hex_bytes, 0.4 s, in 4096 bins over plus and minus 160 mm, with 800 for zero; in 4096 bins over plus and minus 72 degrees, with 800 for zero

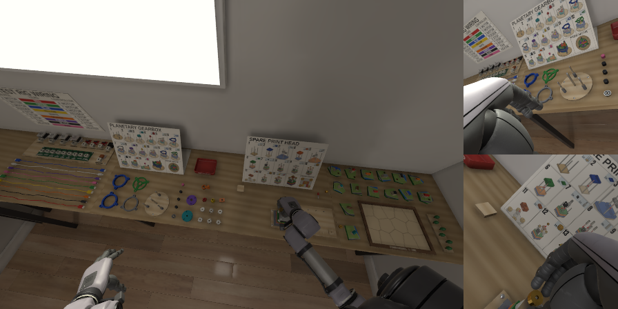R 251 855 207, 1 100 0, -14 0 99, 20, tips 15 30 124, 22 65 126, 5 64 125, -12 41 60, -27 38 54. L -380 690 -34, 0 100 0, 47 0 -88, 96, tips 15 12 123, 26 -105 124, 5 -106 125, -16 -106 122, -40 -102 103. Base. Head -28 58. Camera 961, 0 85 53, 100 0 0

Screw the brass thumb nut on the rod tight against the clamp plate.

800800800800800800CFE7FE8157FF8037D88008007F280D8047F183E8057FC82B800800800800800800000800800800800800800800800800800800800800800800800800800800800
